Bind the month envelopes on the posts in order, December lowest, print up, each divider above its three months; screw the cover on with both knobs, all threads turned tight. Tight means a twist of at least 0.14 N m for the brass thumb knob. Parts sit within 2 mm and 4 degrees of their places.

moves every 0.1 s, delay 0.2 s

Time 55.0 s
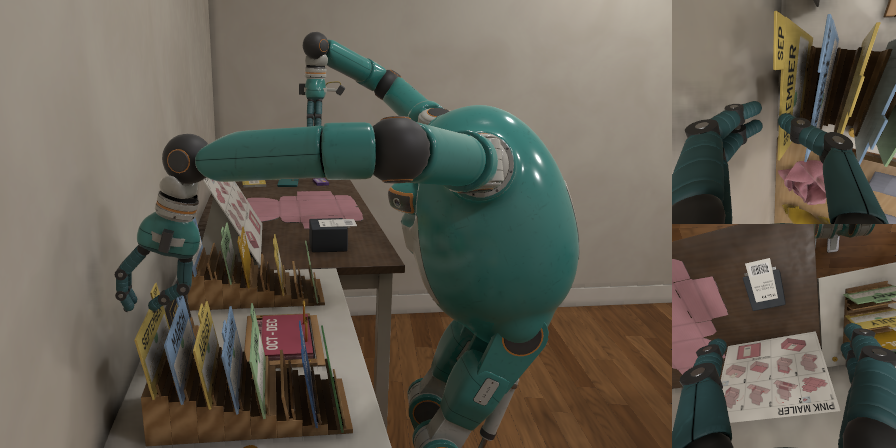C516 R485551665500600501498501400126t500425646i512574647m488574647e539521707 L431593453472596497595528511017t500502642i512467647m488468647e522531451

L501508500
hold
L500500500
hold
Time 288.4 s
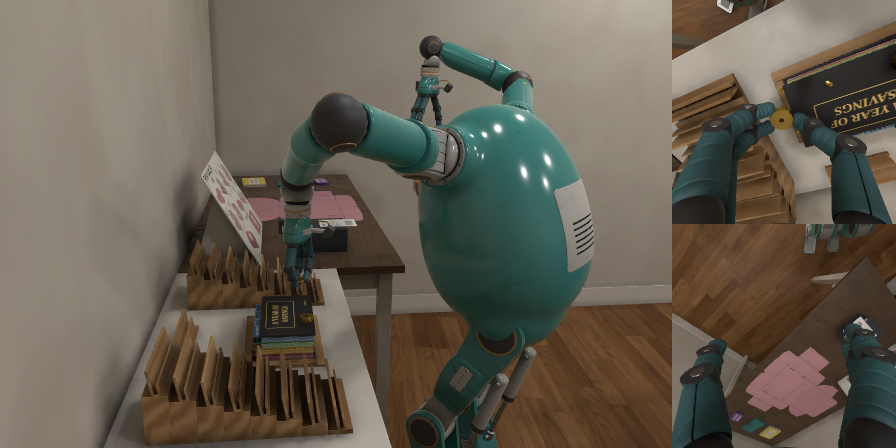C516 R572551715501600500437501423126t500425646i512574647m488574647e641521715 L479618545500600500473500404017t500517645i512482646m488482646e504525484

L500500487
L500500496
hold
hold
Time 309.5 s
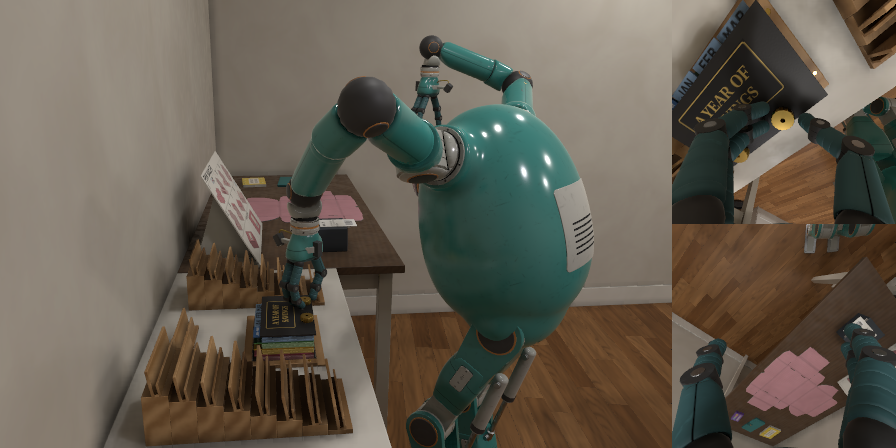C516 R572551715501600500437501423126t500425646i512574647m488574647e641521715 L484623533500600500554500584031t500525645i512476647m488476646e512518482

L499500500500449500500
L499500501501449500500
L500501500501448499500e501503499
L499500500500448499500
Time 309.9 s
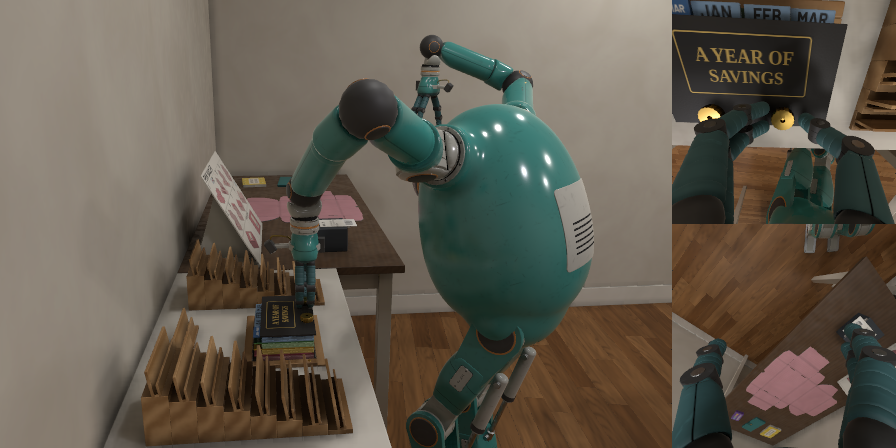C516 R572551715501600500437501423126t500425646i512574647m488574647e641521715 L484623533500600500480500598031t500525645i512476647m488476646e513519481

L499499499500448500500
L499500499500448500500e502502498
L500500499500448500500
L500500499500448500500
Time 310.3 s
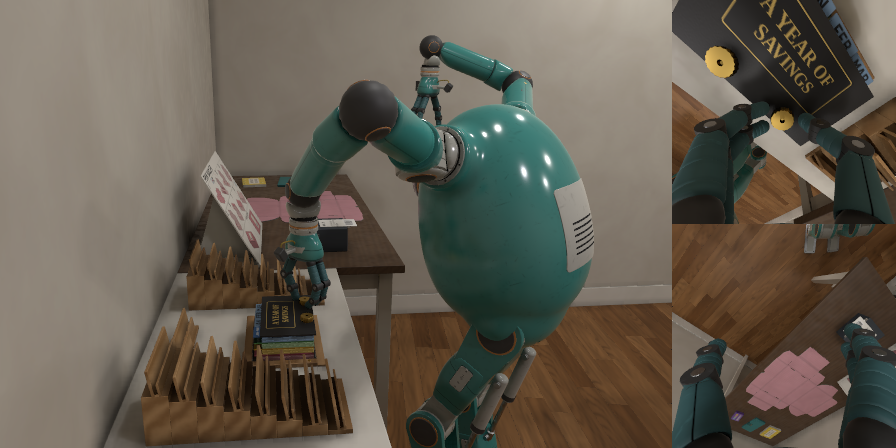C516 R572551715501600500437501423126t500425646i512574647m488574647e641521715 L484623533500600500417500555031t500525645i512476647m488476646e513520481

L500500499501448500500e502502498
L500500499501448500500
L500500499500448500500
L501500499500448499500e502503499
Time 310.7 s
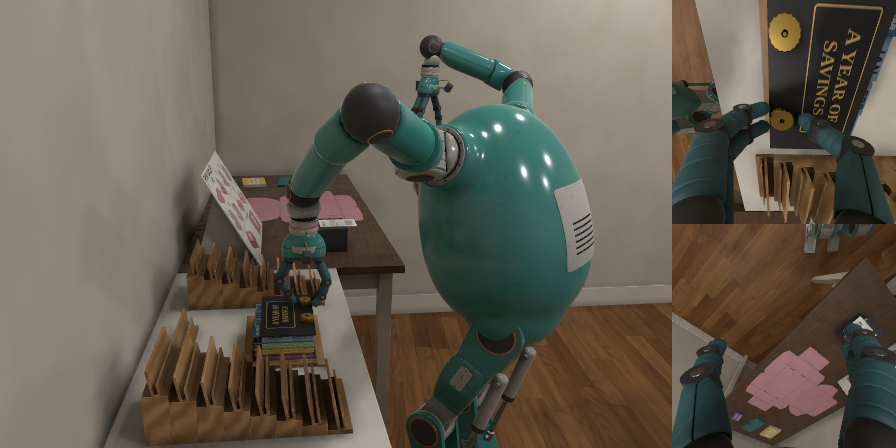C516 R572551715501600500437501423126t500425646i512574647m488574647e641521715 L484623533500600500402500480031t500525645i512476647m488476646e514521480

L501500500501448499500
L500500500501448500500
L501500500500449500500e502503498
L501500500500449500500
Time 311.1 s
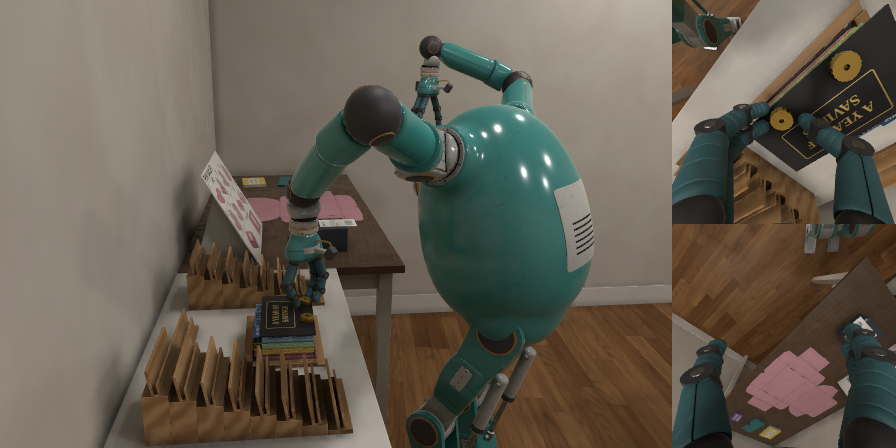C516 R572551715501600500437501423126t500425646i512574647m488574647e641521715 L484623532500600500444500417031t500525645i512476647m488476646e515521480

L501500500500452500500
L501500499500469500500
L500500500
hold
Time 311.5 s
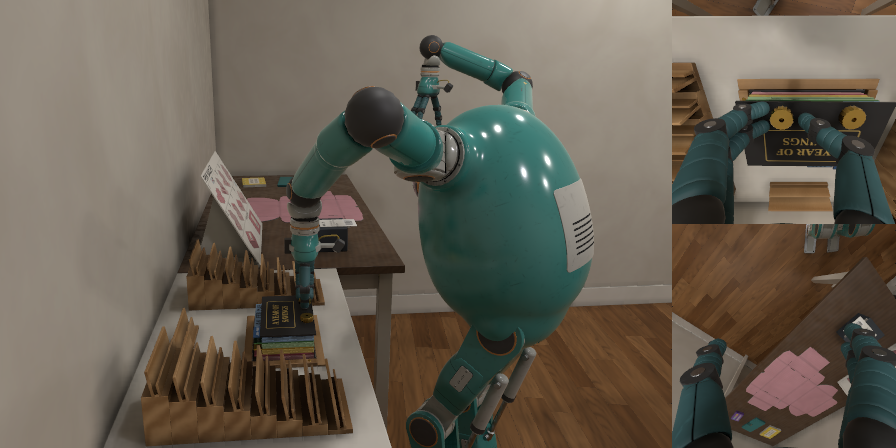C516 R572551715501600500437501423126t500425646i512574647m488574647e641521715 L484623532500600500512500401031t500525645i512476647m488476646e515522479

hold
L500501500501502499500t500496500i500505500m500504500
L500501500501504499500m500505500
L500501500500509500500t500496500i500505500e500503498
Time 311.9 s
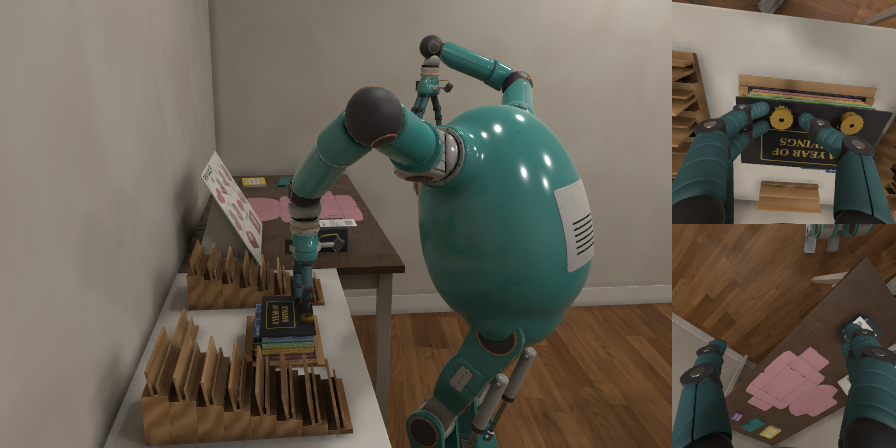C516 R572551715501600500437501423126t500425646i512574647m488574647e641521715 L484623532500600500516500401031t500525645i512476647m488476646e515522479

L499500500500515500500t500496500i500505500m500505500
L499500500500525500500t500498500i500502500m500501500
L500501500500536500500t500495498i500505498m500504499
L499500500500546501500t500491497i500509497m500506498e500499501
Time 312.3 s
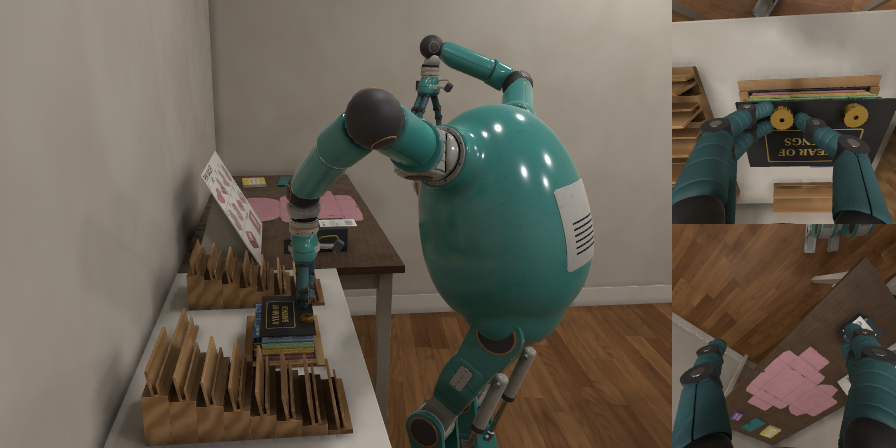C516 R572551715501600500437501423126t500425646i512574647m488574647e641521715 L484623532501600501498501400021t500520645i512481647m488482647e515522479

L499500500500552501500t500493497i500507497
L499500500500554501500t500493498i500507498m500507498
L499500500499555501500e498499501
L500500500499555501500
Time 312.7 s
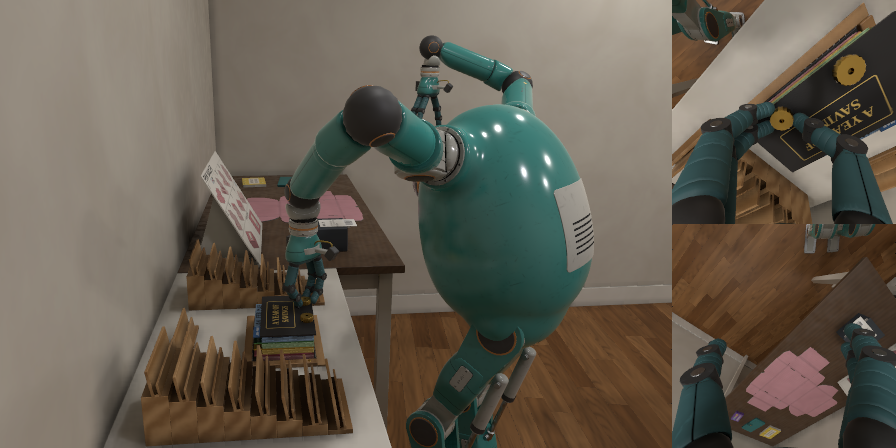C516 R572551715501600500437501423126t500425646i512574647m488574647e641521715 L484624532500600501434501425018t500518644i512482646m488482646e515522480

L500500501500555500500m500506498
L500500501500555500500e499499501
L500500501500555501500
L500500501500555501500
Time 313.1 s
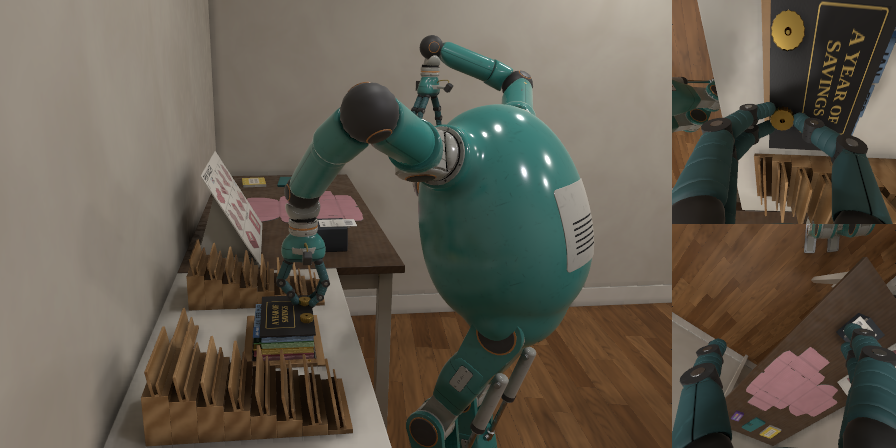C516 R572551715501600500437501423126t500425646i512574647m488574647e641521715 L484624533501600500400501498018t500518645i512483646m488483646e513520481

L500500501500555501500e499499501
L500500500500555500500
L500500500500556501500
L501500501500556501500e499499500
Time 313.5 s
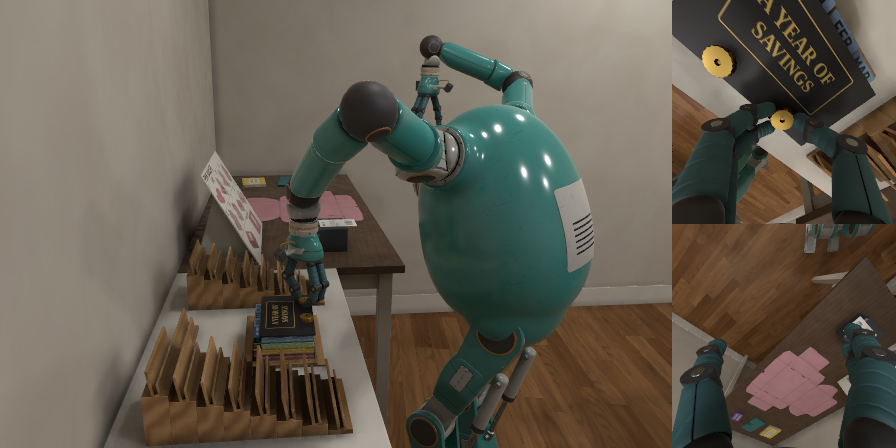C516 R572551715501600500437501423126t500425646i512574647m488574647e641521715 L484624533500600501431500572018t500518645i512483646m488483646e513520481

L501500500500555501500
L501500500500555500500
L501500500499555500500e500499501
L501500500500555501500
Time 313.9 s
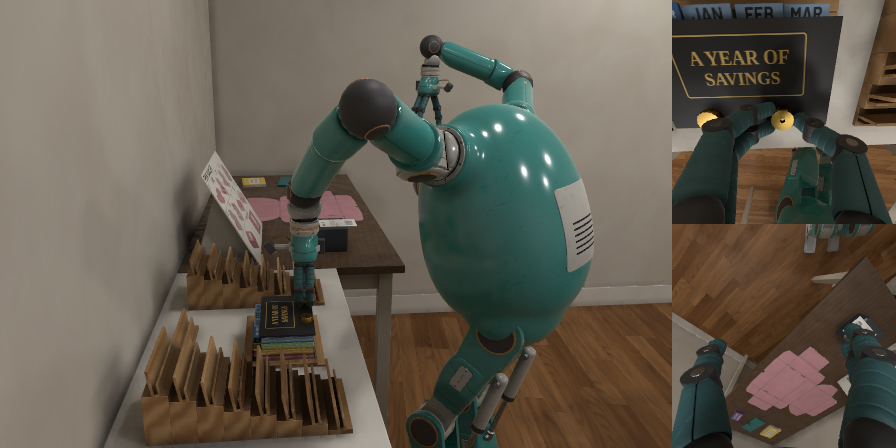C516 R572551715501600500437501423126t500425646i512574647m488574647e641521715 L484624533500600501507499600018t500518645i512483646m488483646e513519481

L501500500500555501500
L501500500500555500500t500492497e500498500
L501500500500556500500
L500500499500555500500m500506498
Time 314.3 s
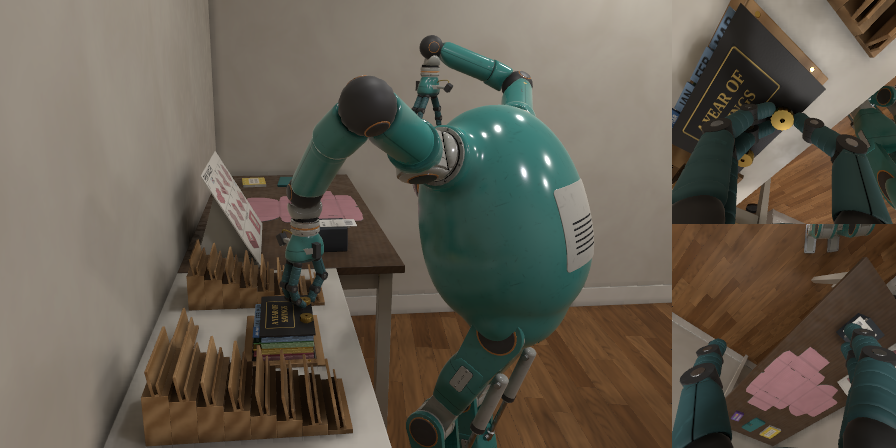C516 R572551715501600500437501423126t500425646i512574647m488574647e641521715 L485624533500600500578500563018t500518645i512483646m488483646e513518482

L500500499500555501500e500499500
L500500499500555501500
L500500499500555500500
L500500500499556500500e499499501
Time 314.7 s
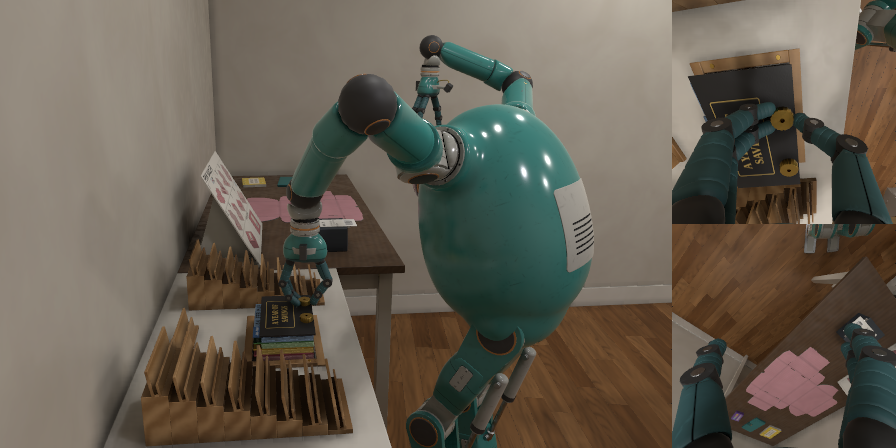C516 R572551715501600500437501423126t500425646i512574647m488574647e641521715 L485624533500600501599500485018t500518645i512483646m488483646e513517482

L500500500499552501500
L500500500500532500500
L500500500500511500500t500491497i500507498m500507498
L500500500500502500500t500493497i500506498m500506498
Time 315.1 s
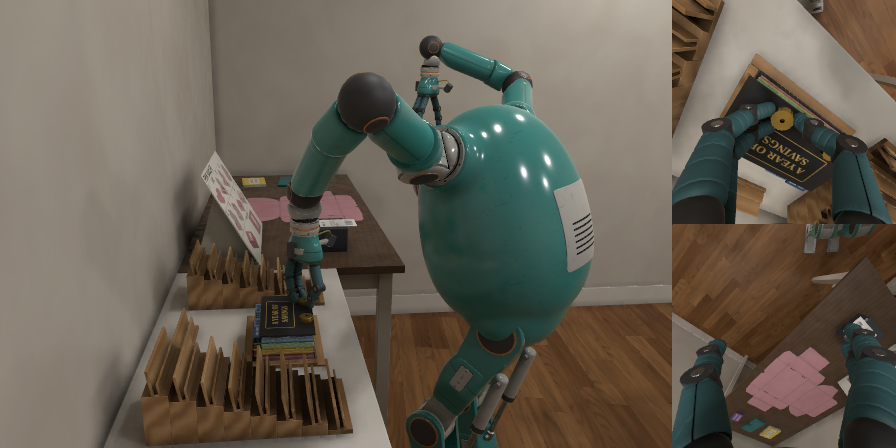C516 R572551715501600500437501423126t500425646i512574647m488574647e641521715 L484624532500600500561500421018t500518645i512483646m488483646e513517483

Lt500492497
hold
Lt500494498i500504499m500504499
L500499500500497500500t500498500i500502500m500501500
L500498500500493500500t500501500i500499500m500499500
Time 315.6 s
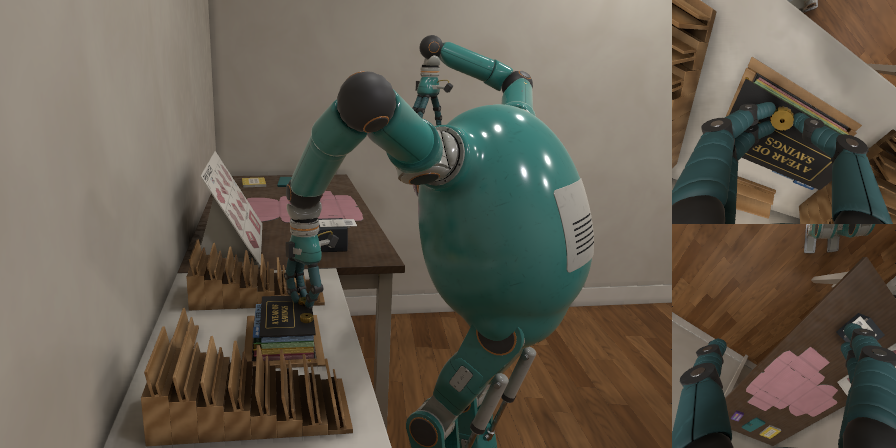C516 R572551715501600500437501423126t500425646i512574647m488574647e641521715 L484624532500600500557500418018t500518645i512483646m488483646e512516483

L501498500500480500500t500502500i500498500m500498500
L501499500500466500500t500503500i500497500m500497500e502502498
L500500500500455499500t500504500i500496500m500496500
L500500501500449499500t500503500
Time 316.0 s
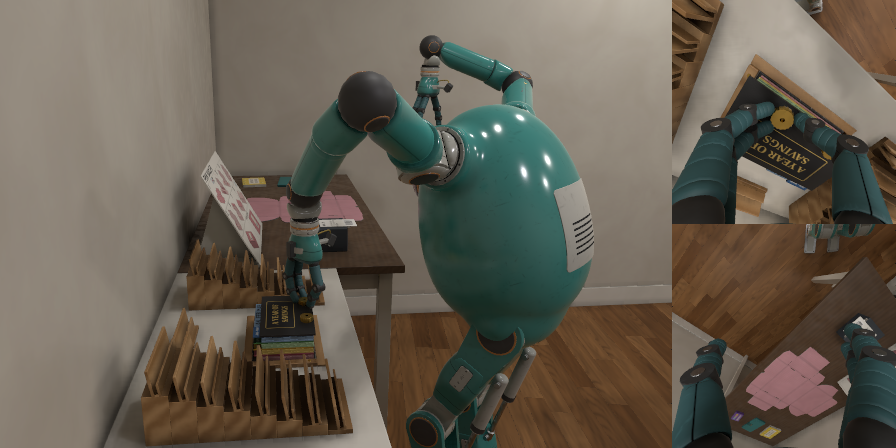C516 R572551715501600500437501423126t500425646i512574647m488574647e641521715 L485623532500600500569500428021t500520645i512481647m488481647e513516483

L500500501500447500500t500502500i500497500e501503498
L500500501500446500500t500502500
L500500501501445500500m500499500
L500500501500445500500e500502499
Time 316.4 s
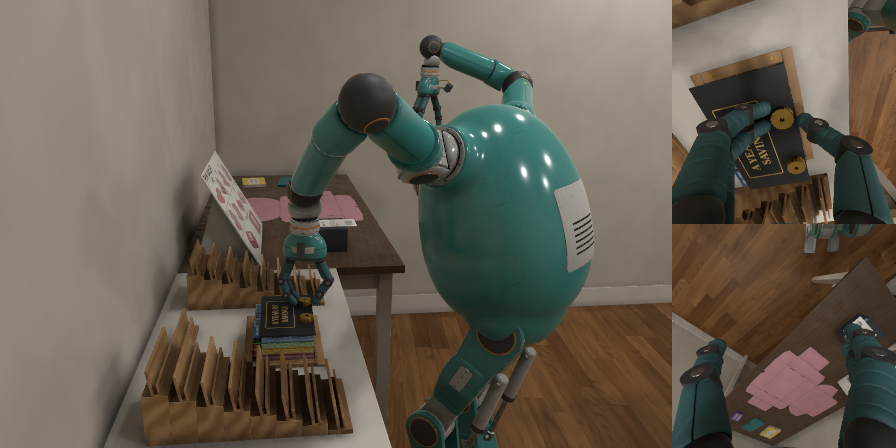C516 R572551715501600500437501423126t500425646i512574647m488574647e641521715 L485623533500600500600500492029t500523645i512477647m488477647e513517482

L499500501500446499500
L499500501500446499500
L499500500500445500500e501503498
L500500500500445500500
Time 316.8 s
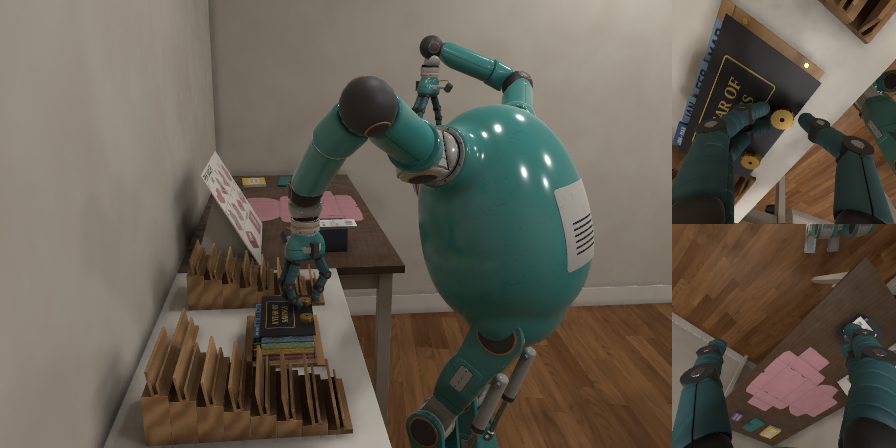C516 R572551715501600500437501423126t500425646i512574647m488574647e641521715 L485623533500600500574499567031t500525645i512476647m488477647e513518482

L499500500501446500500
L499500500501446500500e501502499
L499500500500445499500
L499500500500446499500
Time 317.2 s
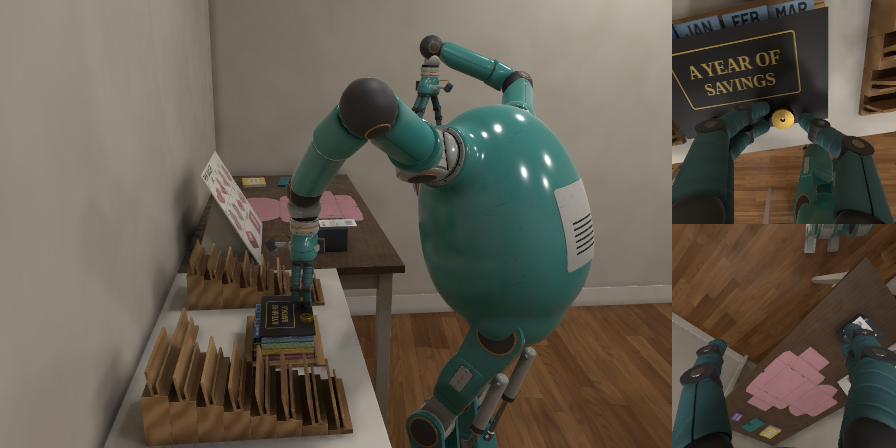C516 R572551715501600500437501423126t500425646i512574647m488574647e641521715 L484623533500600500501499600031t500525645i512476647m488476647e513519482

L499500499500446499500e501503498
L499500499500445500500
L500500499500445500500
L500500499500446499500e502503499
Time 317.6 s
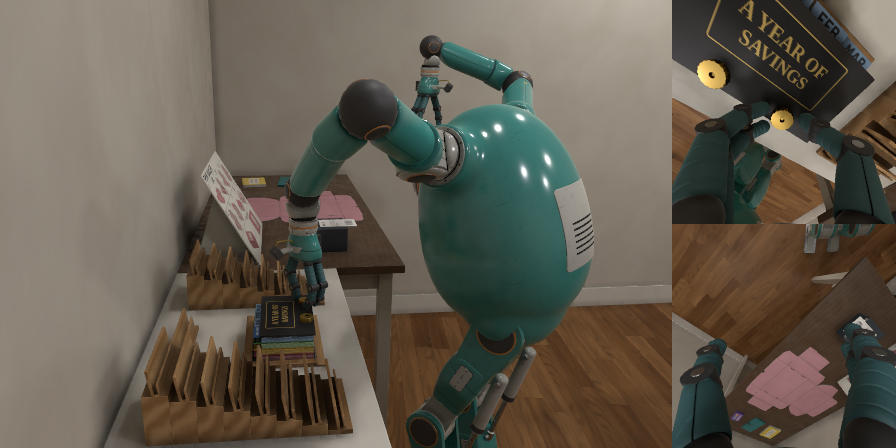C516 R572551715501600500437501423126t500425646i512574647m488574647e641521715 L484623533501600500428500569031t500525645i512476647m488476647e513520481

L500500499500446499500
L500500499500445500500
L500500499500445500500e502502498
L500500499500446499500
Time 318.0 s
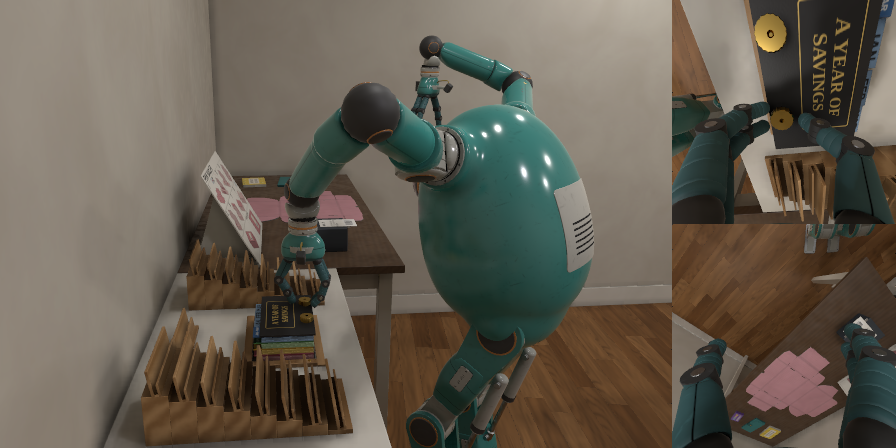C516 R572551715501600500437501423126t500425646i512574647m488574647e641521715 L484623533501600500400501494031t500525645i512476647m488476647e514520480

L500500500500446500500e501503498
L501500500500449500500
L501500500501468500500
hold
